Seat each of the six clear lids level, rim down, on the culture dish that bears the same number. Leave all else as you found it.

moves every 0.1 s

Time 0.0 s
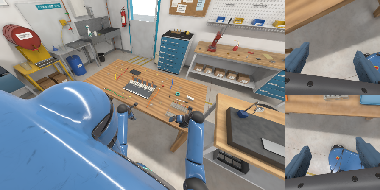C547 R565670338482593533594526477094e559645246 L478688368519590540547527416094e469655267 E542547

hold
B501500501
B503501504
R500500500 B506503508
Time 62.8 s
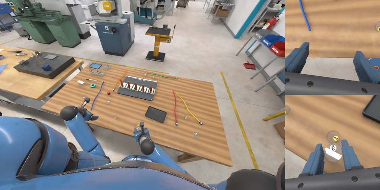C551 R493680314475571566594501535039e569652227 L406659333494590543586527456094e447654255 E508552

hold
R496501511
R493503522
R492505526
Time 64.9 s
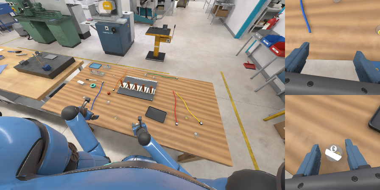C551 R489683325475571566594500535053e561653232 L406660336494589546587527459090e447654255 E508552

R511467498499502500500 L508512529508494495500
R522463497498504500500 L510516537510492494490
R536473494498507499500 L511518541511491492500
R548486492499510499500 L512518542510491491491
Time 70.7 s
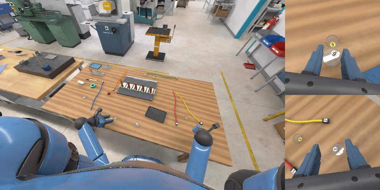C551 R602665305549578540564500423053e546650213 L437680334547575547571501429038e456653243 E508552

hold
hold
L508501507
L516503516
L518506518
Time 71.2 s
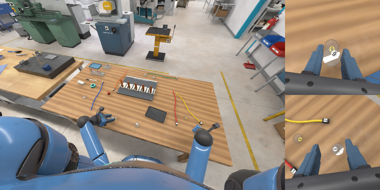C551 R602665305549578540564500423053e546650213 L440681337547575547571501429038e455653243 E508552

L516508516500500499500
L509509510
L502508503
L500507499
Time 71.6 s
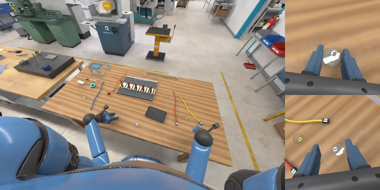C551 R602666305549578540564500423053e546650212 L445684342547575547570500429038e453653244 E508552

L500506499
L500504500
hold
L500500500
hold
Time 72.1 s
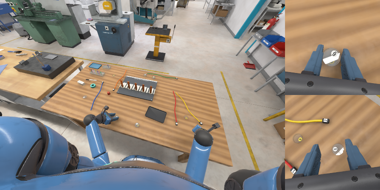C551 R602666305549578540564500423053e546650213 L445686341547574547571500429038e453653243 E508552

L500500500500500500514
hold
hold
hold
L500498500
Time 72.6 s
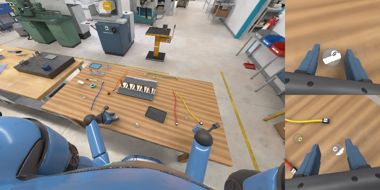C551 R602665305549578540564500423053e546650213 L445687341547574547571500429052e453653243 E508552

L500488500500498500500
L498477501500496500500
L491468505501492500500
L482464511502488499500
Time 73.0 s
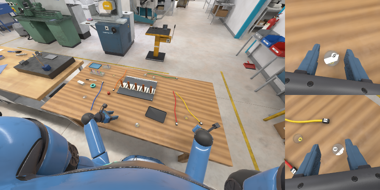C551 R602665305549578540564500423053e546650213 L443677342544574551575500434052e453653244 E508552

L471473518502485499500
L462487523501483499500
L457495526501482499500
L454499527502482500500
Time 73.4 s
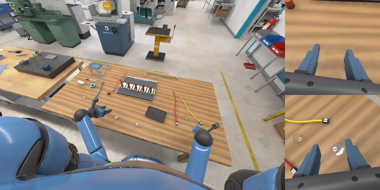C551 R602665305549578540564500423053e546650213 L427670352531572562589500455052e449654251 E508552

L453500527502483500500
L453500527502484500500
L453499527502484500500
L452500527501484500500
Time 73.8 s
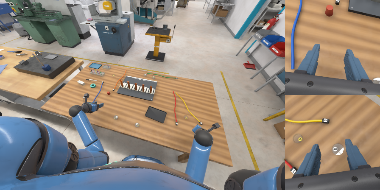C551 R602665305548578540564500423053e546650213 L406669364515570570598500479052e442653261 E508552

L453500527501485500500
L453500527502486501500
L453500527502487501500
L453500527502487500500
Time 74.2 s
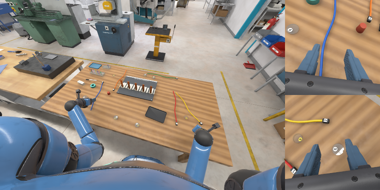C551 R602665305548578540564500423053e546650213 L385670376500569573600500500052e433650272 E508552

L454503526502487500500
L455507526502487501500
L456515525501488501500
L461521522501489501500
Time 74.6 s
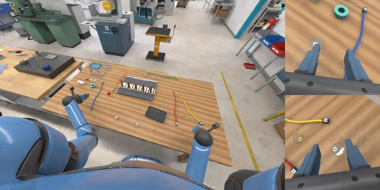C551 R602665305548578540564500423053e546650213 L365673388486567573598500519052e423644283 E508552

L472521515501491501500
L483517509501494500500
L492510504
hold
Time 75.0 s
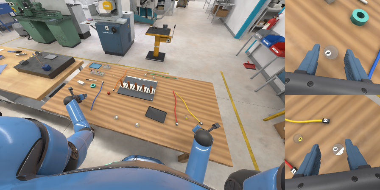C551 R602665305549578540564500423053e546650212 L356680392479566572596500528052e419640288 E508552

L500500500
hold
L500501501
L499504505
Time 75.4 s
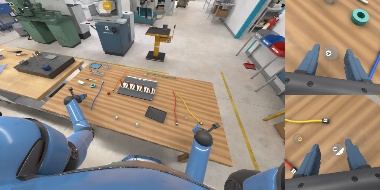C551 R602665305549578540564500423053e546650213 L356680393479566572596500528052e419640288 E508552

L498507510
L497511511
L498513509
L499511505
